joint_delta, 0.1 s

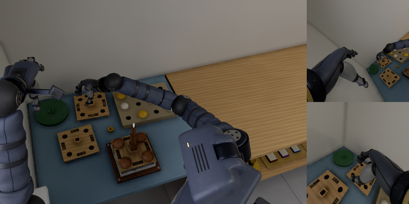R joints 64 25 -48 78 38 -68 57, 732 -121 176, 19 36 -91, 97 -22 11, 51, tips 15 14 124, 24 80 126, 6 80 125, -10 40 67, -21 39 60. L joints 108 26 -34 72 81 -99 4, 550 141 594, 24 -24 -94, -67 67 -34, 96, tips 15 12 123, 21 -106 124, 4 -106 125, -13 -107 122, -28 -104 102. Torso joints 703. Base. Camera -2 390 1199, 36 -53 -77, -78 -63 7

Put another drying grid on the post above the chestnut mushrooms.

R472493522444462552557499t500500499i500500500m500500500r500501499l500501500
